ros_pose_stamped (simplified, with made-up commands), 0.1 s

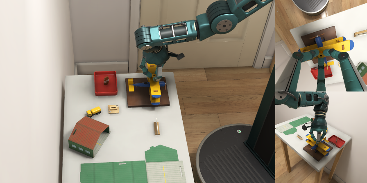R 469 -215 102, 0 0 -100, 94 34 0, 14, tips 0 -16 152, 13 8 151, -13 8 151. Base. Camera 1143 824 1362, -34 -58 -74, -88 47 4
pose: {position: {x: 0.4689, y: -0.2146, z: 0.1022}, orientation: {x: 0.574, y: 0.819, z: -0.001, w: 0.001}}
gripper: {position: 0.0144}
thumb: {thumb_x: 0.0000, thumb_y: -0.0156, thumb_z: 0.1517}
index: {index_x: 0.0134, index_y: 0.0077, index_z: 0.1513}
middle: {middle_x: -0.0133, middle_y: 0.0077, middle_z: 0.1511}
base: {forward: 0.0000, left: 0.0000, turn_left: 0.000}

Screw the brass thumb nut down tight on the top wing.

pose: {position: {x: 0.4689, y: -0.2145, z: 0.1016}, orientation: {x: 0.609, y: 0.793, z: 0.001, w: 0.000}}
gripper: {position: 0.0000}
thumb: {thumb_x: 0.0000, thumb_y: -0.0067, thumb_z: 0.1478}
index: {index_x: 0.0032, index_y: 0.0019, index_z: 0.1459}
middle: {middle_x: -0.0030, middle_y: 0.0013, middle_z: 0.1453}
